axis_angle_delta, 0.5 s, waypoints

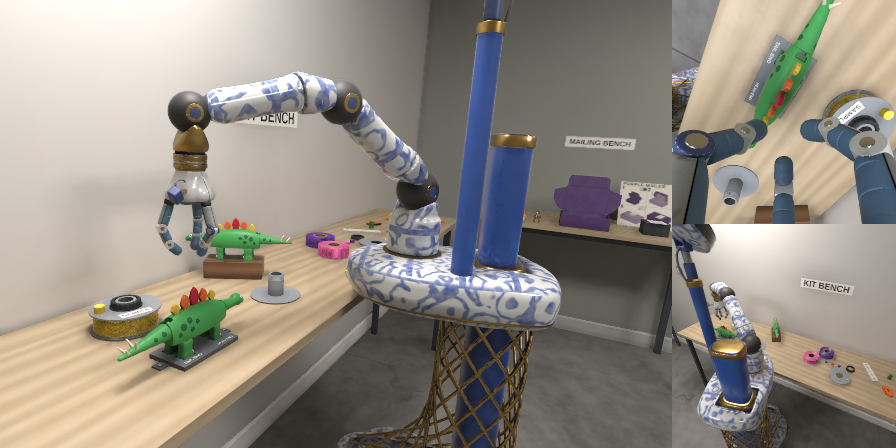R 475 424 213, 2 -2 -100, 97 -26 2, 34, tips 0 -25 147, 21 13 146, -22 12 146. Base. Camera 51 1141 434, 19 -96 -20, -98 -20 6

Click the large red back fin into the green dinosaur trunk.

done
